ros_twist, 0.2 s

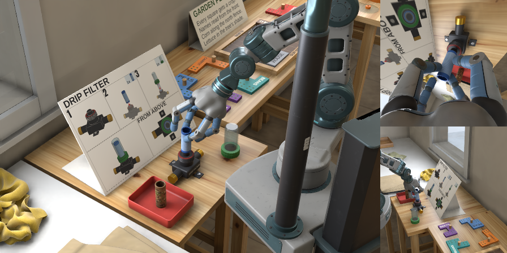R 347 184 147, 22 53 -82, -92 38 0, 24, tips 0 -18 156, 40 0 157, 0 24 159, -41 0 157. Base. Camera -688 839 1099, 67 -43 -61, -54 -84 0

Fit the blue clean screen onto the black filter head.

twist: {linear: {x: 0.005, y: 0.004, z: -0.039}, angular: {x: 0.00, y: 0.00, z: 0.00}}
gripper: {position: 0.009}
thumb: {thumb_x: 0.000, thumb_y: 0.000, thumb_z: 0.000}
index: {index_x: 0.000, index_y: 0.000, index_z: 0.000}
middle: {middle_x: 0.000, middle_y: 0.000, middle_z: 0.000}
ring: {ring_x: 0.000, ring_y: 0.000, ring_z: 0.000}
cmd_vel: {linear: {x: 0.000, y: 0.000}, angular: {z: 0.00}}
